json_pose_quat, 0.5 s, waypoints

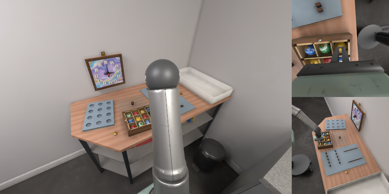R 466 -212 72, -1 -4 -100, -99 11 0, 9. Camera 9 110 704, 69 -37 -62, -47 -88 0
{"arm": {"position": [0.466, -0.212, 0.072], "rotation": [0.017, 0.665, -0.746, 0.012], "gripper": 0.009}}

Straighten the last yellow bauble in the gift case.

{"arm": {"position": [0.467, -0.211, 0.073], "rotation": [0.033, 0.665, -0.745, 0.031], "gripper": 0.007}}
